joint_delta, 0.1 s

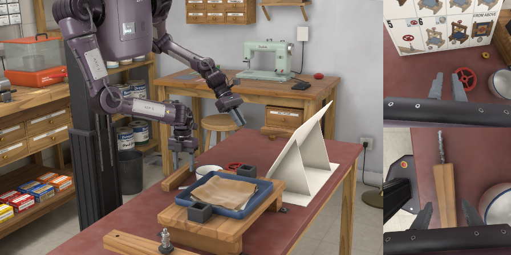R joints 14 -2 -71 67 -37 -69 12, 238 117 760, 0 -1 -100, 100 8 0, 57. L joints -42 40 10 114 -24 -22 39, 384 329 900, 63 -16 -76, -25 -97 0, 16. Torso joints 883. Base. Camera 1200 -1359 1476, -50 81 -30, 85 52 -4

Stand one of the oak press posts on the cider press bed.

R511492476460528536491500 B500500500
